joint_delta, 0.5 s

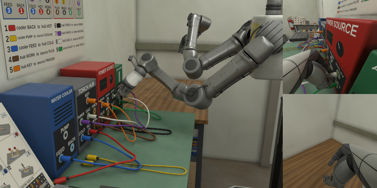R joints 57 -5 49 131 -42 -116 6, 504 -443 292, 37 21 -91, 43 -90 -3, 18, tips 15 27 134, 16 75 136, 7 47 80, -11 43 71. L joints 44 2 -29 75 -26 -106 130, 754 139 130, 58 -1 -81, 2 -100 2, 0, tips 17 -41 134, 17 -66 135, 7 -47 76, -11 -43 68. Torso joints 740. Base. Camera 330 1410 507, 22 -94 -27, -97 -23 0

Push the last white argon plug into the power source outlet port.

R499498500496500504503500t500500500i500500500m500500500r500500500 L519498506462509520506501t505463479i508538479m500500495r500499494 B500500500
